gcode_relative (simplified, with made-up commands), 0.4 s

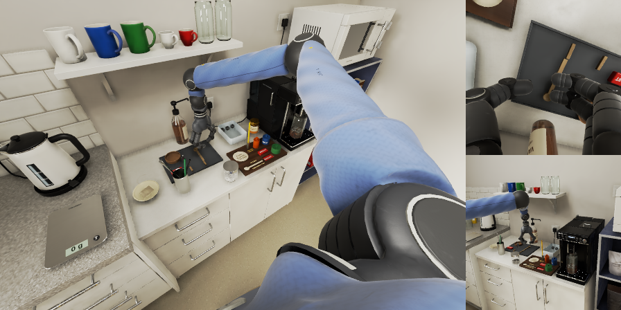R 848 -361 85, -1 -1 -100, -25 97 0, 26, tips 0 -28 159, 15 21 160, -15 21 160. Base. Head -34 44. Camera 125 -54 741, 59 -41 -69, -57 -82 0

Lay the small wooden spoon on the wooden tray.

G91 G1 X23.9 Y30.1 Z-16.3 A0.3 B0.0 C-11.9 S22.0
M100 (thumb) 0.0 1.2 -0.5
M100 (index) 0.0 -1.3 -0.6
M100 (middle) 0.0 -1.3 -0.6
